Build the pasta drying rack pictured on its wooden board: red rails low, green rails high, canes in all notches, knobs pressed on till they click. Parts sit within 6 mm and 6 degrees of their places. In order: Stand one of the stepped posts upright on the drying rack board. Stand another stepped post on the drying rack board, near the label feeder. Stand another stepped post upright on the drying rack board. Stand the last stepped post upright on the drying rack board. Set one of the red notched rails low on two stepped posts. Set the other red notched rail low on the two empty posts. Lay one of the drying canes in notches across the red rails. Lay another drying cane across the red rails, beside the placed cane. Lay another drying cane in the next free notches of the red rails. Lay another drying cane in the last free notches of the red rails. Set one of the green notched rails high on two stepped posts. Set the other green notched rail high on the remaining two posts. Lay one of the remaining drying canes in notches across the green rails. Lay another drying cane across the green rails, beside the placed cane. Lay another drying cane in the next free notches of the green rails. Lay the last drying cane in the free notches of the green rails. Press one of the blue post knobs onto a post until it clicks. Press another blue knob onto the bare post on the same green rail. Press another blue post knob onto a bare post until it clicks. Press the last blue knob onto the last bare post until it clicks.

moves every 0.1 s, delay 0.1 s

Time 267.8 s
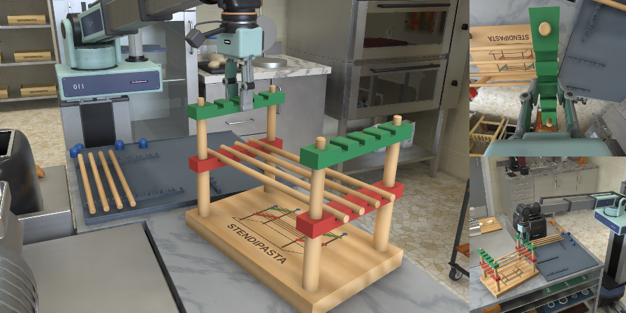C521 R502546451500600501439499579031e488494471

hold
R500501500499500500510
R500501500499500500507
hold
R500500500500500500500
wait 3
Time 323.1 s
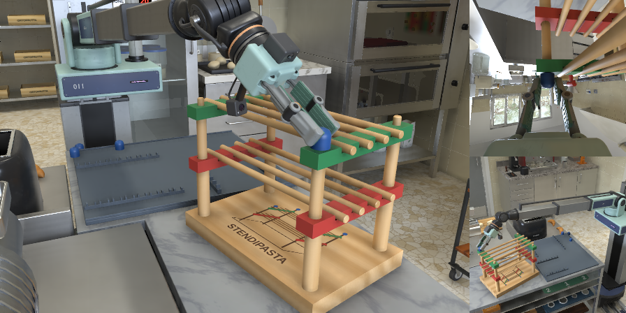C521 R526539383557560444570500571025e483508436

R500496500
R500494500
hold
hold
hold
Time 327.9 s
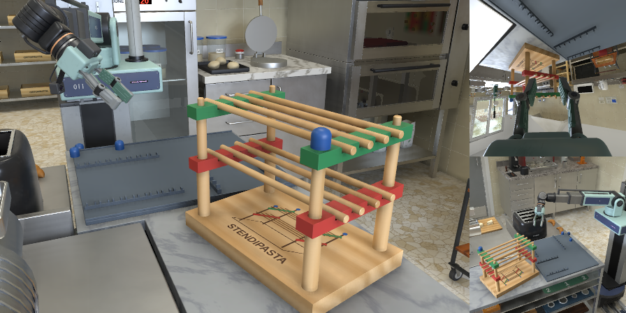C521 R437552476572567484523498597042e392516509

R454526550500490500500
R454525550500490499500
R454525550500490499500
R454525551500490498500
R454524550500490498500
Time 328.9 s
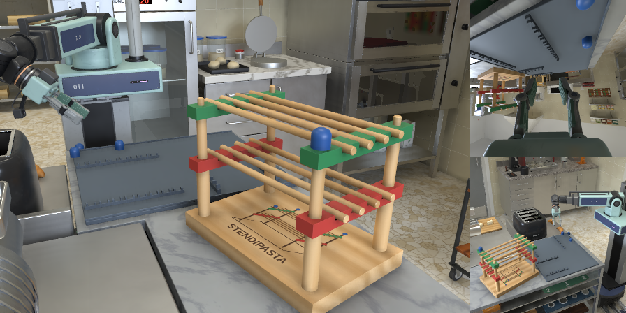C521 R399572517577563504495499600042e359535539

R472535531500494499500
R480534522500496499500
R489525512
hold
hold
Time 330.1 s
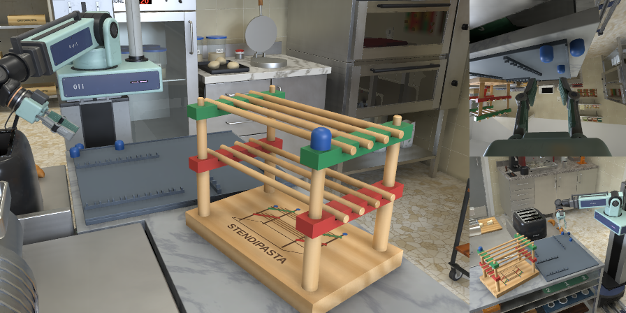C521 R388587529578561510487500599042e350548547

R499527500
R500523500
R500519500
R500512500
hold
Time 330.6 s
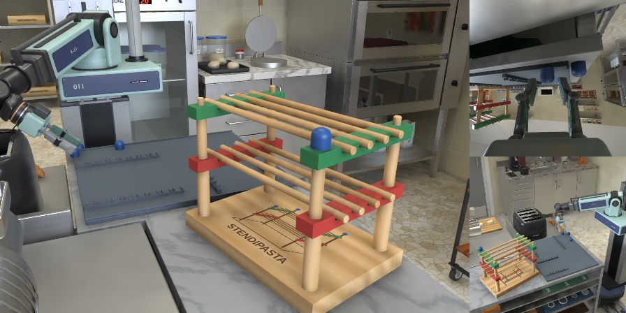C521 R388597529578562511487500599042e350556547

hold
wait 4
R500500500500500500460
R500500500500500500460
R500500500500500500460
R500500500500500500461
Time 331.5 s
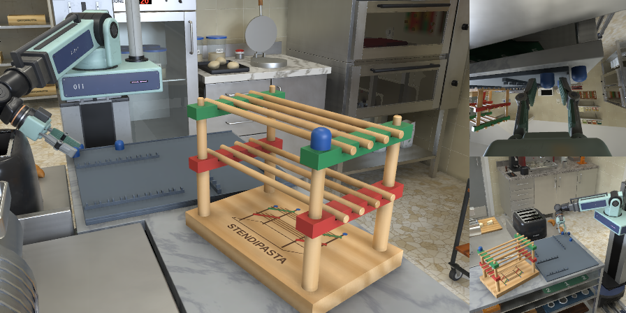C521 R388599529578562511487500599039e350557547

hold
hold
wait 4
R500485500
R503469498
R511452493500502500500
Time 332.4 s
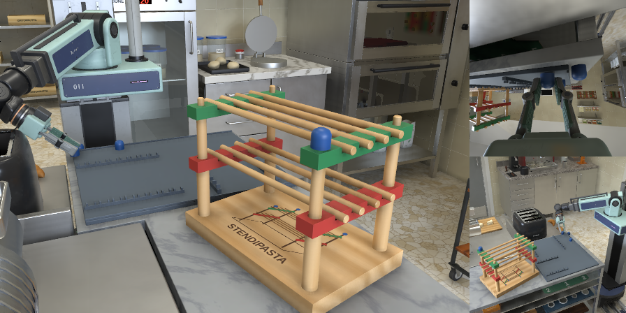C521 R388597529578562511487500599025e350556547

R522447487500503501500
R531449482500504501500
R537455478500505501500
R543460474500506501500
R548462471500507501500
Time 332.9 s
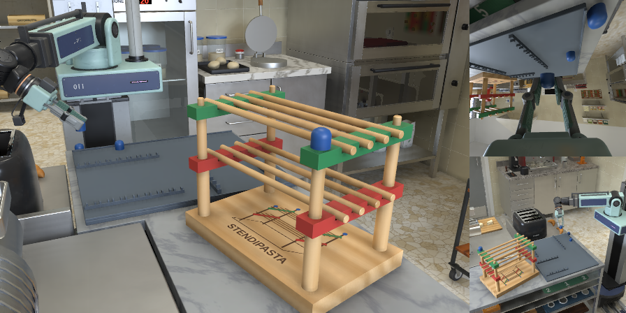C521 R398577523577564507491500600025e357540544

R552463468499507501500
R554465466499507501500
R555467465499507500500
R556469464500508500500
R557471463500508500500
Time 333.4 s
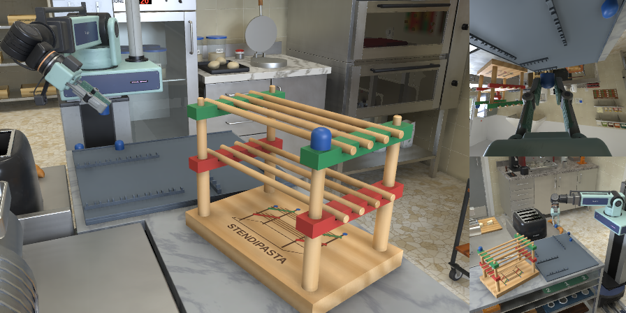C521 R420562510575566500501500600025e374527536

R557472462500508501500
R557474462500508501500
R556474461500507500500
R556476461500507500500
R556477460500507500500
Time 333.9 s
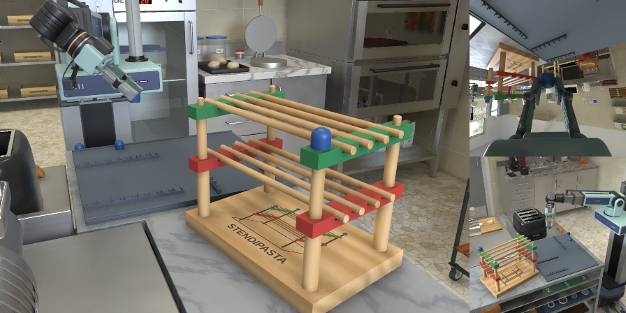C521 R443551494574567492512499599025e394517524

R557479460500508500500
R558480460499508500500
R558481459499508500500
R558482459499507499500
R558483459500507499500
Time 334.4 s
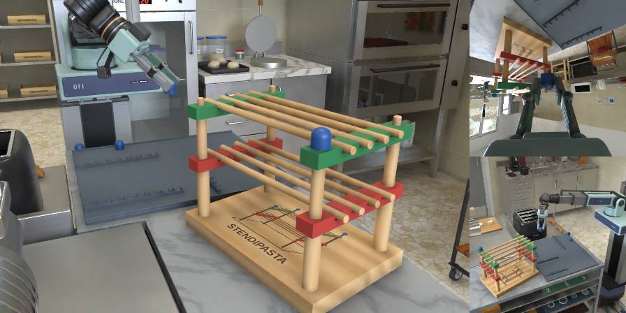C521 R467542477572567484522500598025e416509511

R557484459500508499500
R557485460500508500500
R555487461499508500500
R552488463499507499500
R549490465499506499500
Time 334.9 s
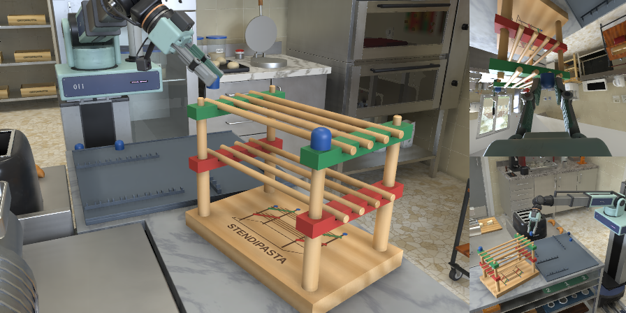C521 R490536460570567476532500595025e438503497

R548490466499506499500
R549490465500506499500
R552490463500507499500
R555490460499507499500
R557491458499508499500
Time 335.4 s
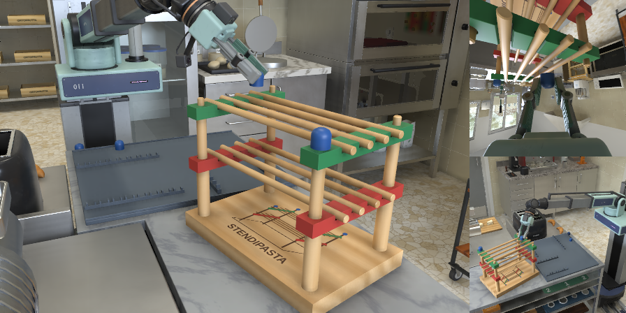C521 R511532445569566470541500591025e458499486

R559491458499508499500
R559491457499508498500
R559492457499507498500
R558493457499507498500
R558495457499507498500
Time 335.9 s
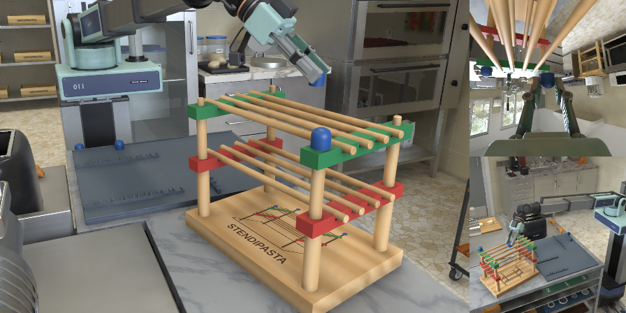C521 R535528428566564462550500586025e482496472

R557500457499508498500
R555506459499508498500
R546515467499506498500
R533521476499504499500
R518517487
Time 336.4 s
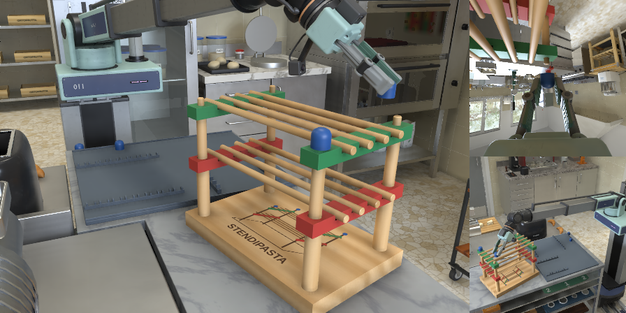C521 R557530411563562454559499581025e505497458

hold
R502504499
hold
hold
hold
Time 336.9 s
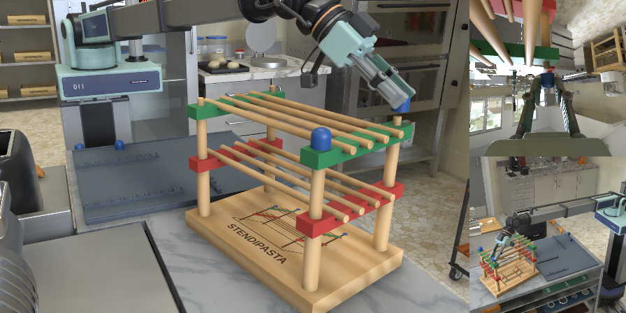C521 R561534409563562453560500580025e510502455

hold
R499506500
R498512500500501500500
R498516500
R499516500
R501514499
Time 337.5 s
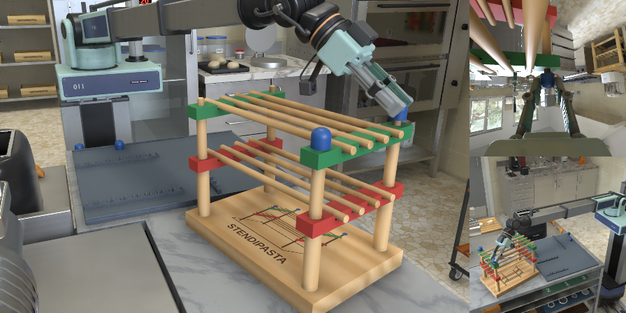C521 R560537409563562453560500580025e510505456

R501513499
hold
R501508499500500501500
R500501499
R500495500
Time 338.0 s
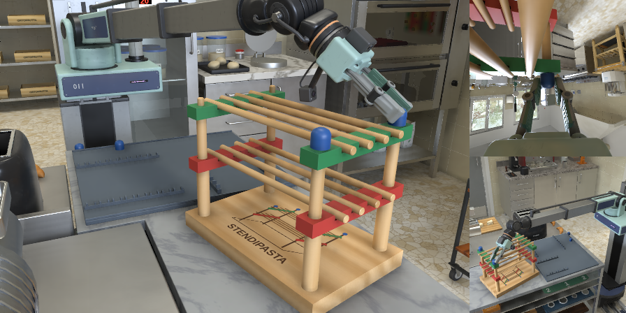C521 R560539409563561452561500580025e510507456

R500493500
hold
hold
hold
hold
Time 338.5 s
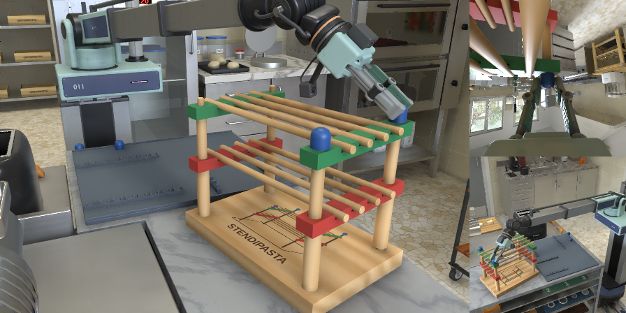C521 R560538409563562453560500580025e510505456

hold
hold
R500501500
R500504500
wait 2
R499501501
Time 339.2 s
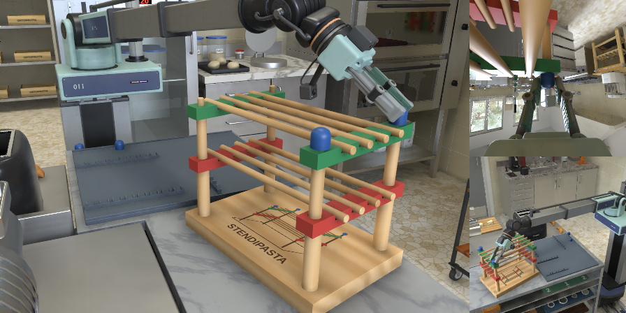C521 R560539409563562453560500580025e510506456

hold
hold
hold
hold
R500500500500500500517
hold
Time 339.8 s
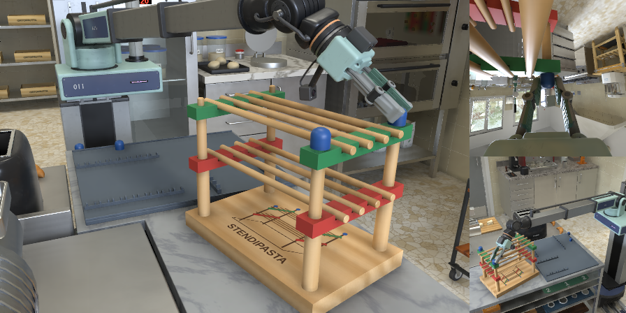C521 R560539409563562453560500580025e510507456

hold
R500500500
hold
hold
R500486500
R497473502
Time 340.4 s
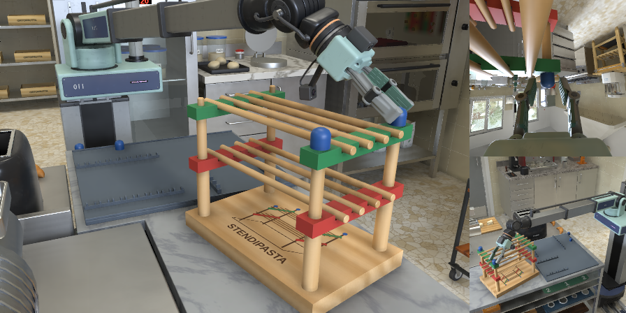C521 R560539409563562453560500580042e510506456

R488465511502500502500
R475468523503501504500
R462480535505501506500
R453490543506501507500
R447500547508502508500
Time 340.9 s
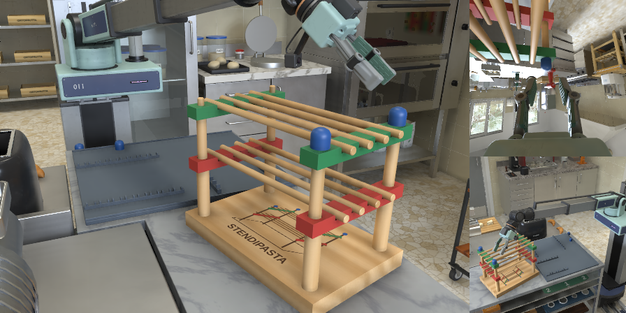C521 R552527416559566454561500579042e505495461

R446506548508502508500
R446509549508502508500
R445511548508502508500
R445512548509502509500
R445513547509502509500
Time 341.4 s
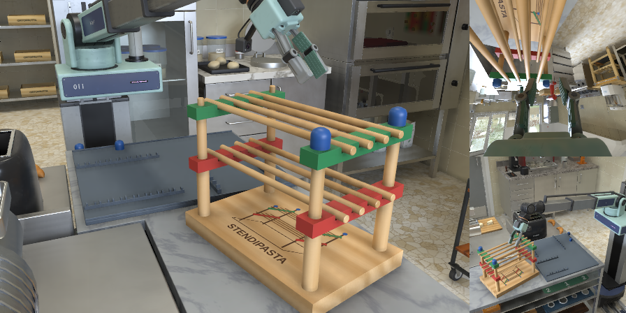C521 R529530437550577461563498577042e488491477

R445514547509502509500
R445514546509502509500
R448513543508501508500
R451513540508501508500
R453513538508502508500
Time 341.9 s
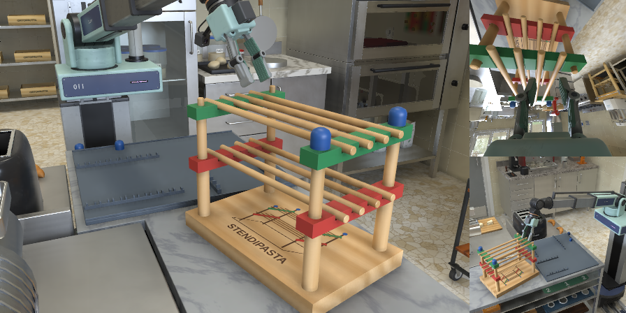C521 R507536456540587470566496575042e472492492

R453514537508502508500
R450516538508502508500
R447518540508502508500
R445521541508502509500
R444523542508502509500
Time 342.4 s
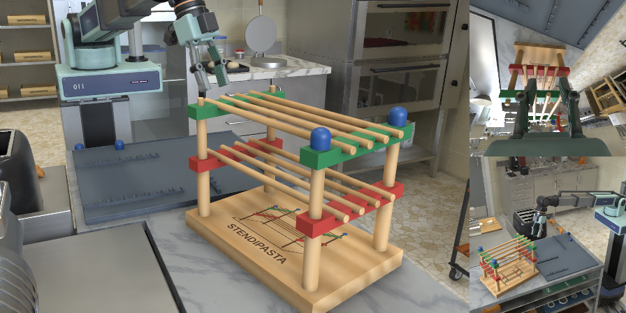C521 R486542472529593479568496573042e459494503

R444525541508502509500
R444527540507503509500
R444528540506503508500
R444529539506503508500
R445530539506502508500
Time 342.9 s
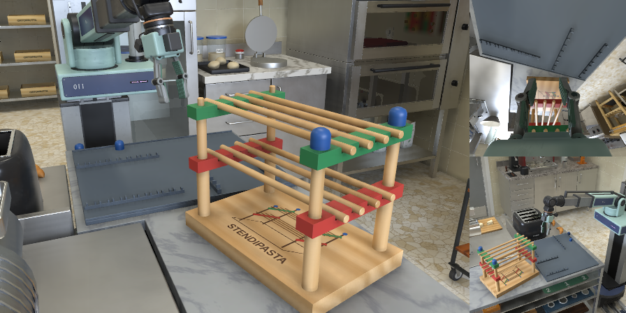C521 R463553488517598487571497570042e443501516

R445530538506502509500
R445530539507502509500
R445528539507503509500
R444528540508503509500
R444526540509503509500
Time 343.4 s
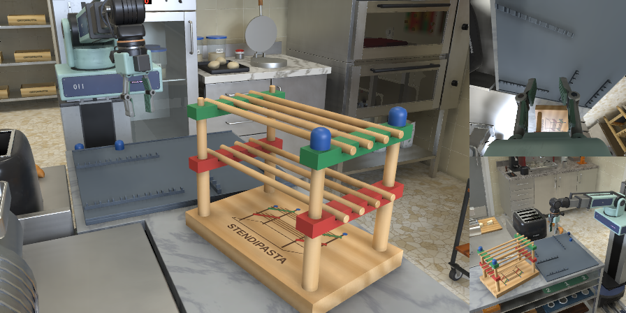C521 R440565505505600496574499567042e428511528

R443524541510502510500
R443522541511502511500
R443520542512503511500
R442518542513503511500
R442517543514503512500
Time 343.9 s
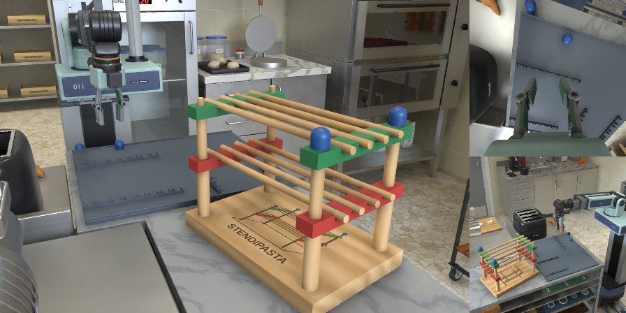C521 R417575522491599511576500564042e414520538

R442516543514503512500
R443519543515503513500
R446521541515502512500
R456525533513502510500
R469526524509501507500
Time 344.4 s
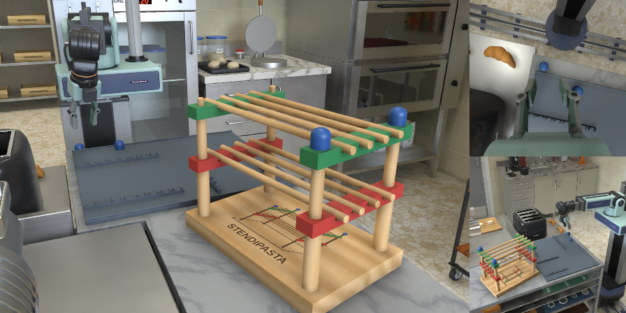C521 R393583539476592531579500561042e401529545

R483520513505501504500
hold
R498504501501500501500
hold
hold
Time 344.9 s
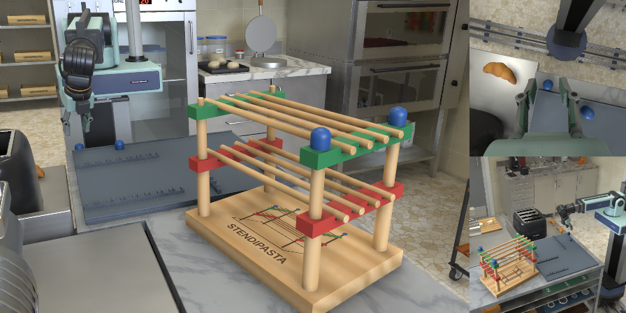C521 R387589544472588537580500561042e397537547

hold
hold
R501510500
R501519500
R501526500
R500526499
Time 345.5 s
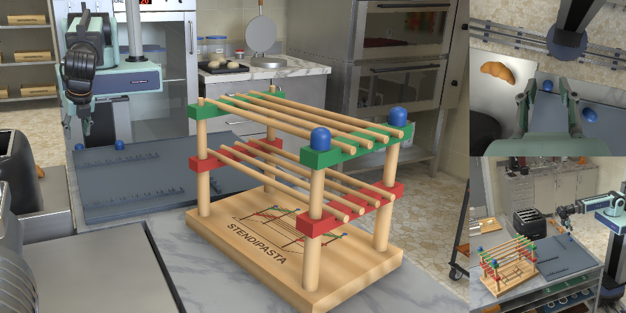C521 R387593544472588538580500561042e397539547

R500523500
R500519500499500500500
R500512500
hold
hold
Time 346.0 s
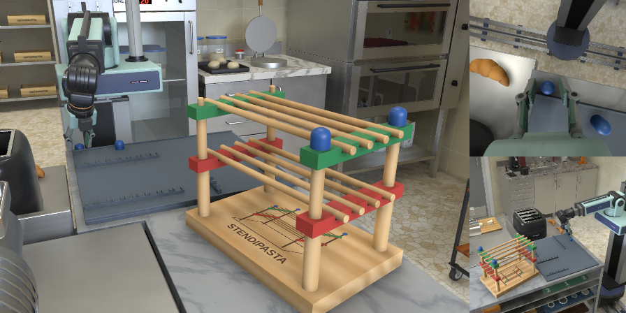C521 R387601544472588537580500561042e397546547

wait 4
R500500500500500500460
R500500500500500500460
R500500500500500500460
R500500500500500500466
hold
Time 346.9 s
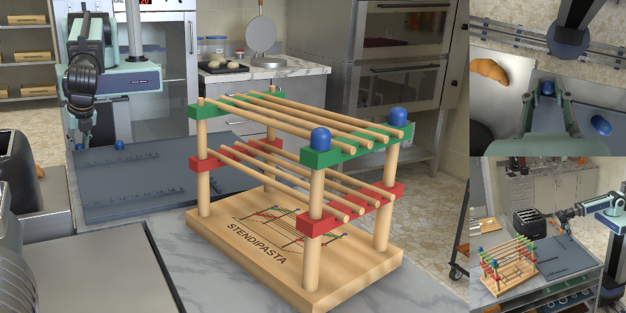C521 R387601544472589537580500561025e397547547

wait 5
R500485500
R502469498500499500500
R511456488499495499500
R521453477498491498500
R532458464497486497500
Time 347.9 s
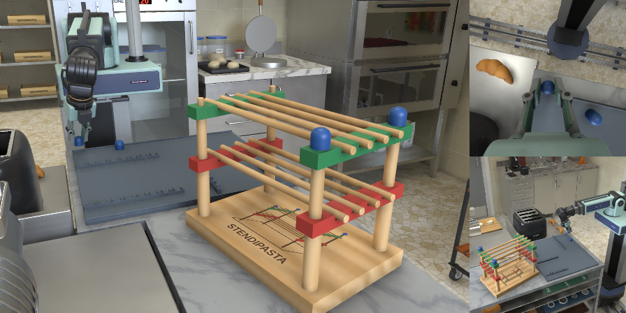C521 R388593543471589536579500562025e398540546

R540465456497484496500
R544472451497482496500
R547475448497481496500
R547476448497480496500
R547475449497480497500
